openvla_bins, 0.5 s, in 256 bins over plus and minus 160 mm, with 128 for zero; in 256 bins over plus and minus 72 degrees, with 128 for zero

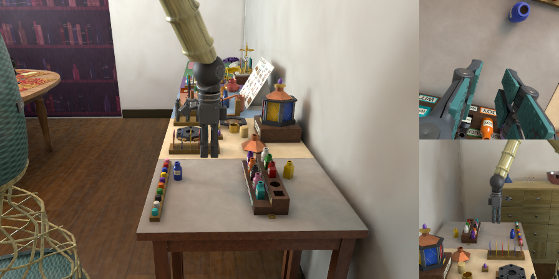R 0 28 903, 1 92 39, 3 -39 92, 29. Camera 494, 0 -92 -39

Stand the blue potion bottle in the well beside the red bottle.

59 135 148 128 90 111 66
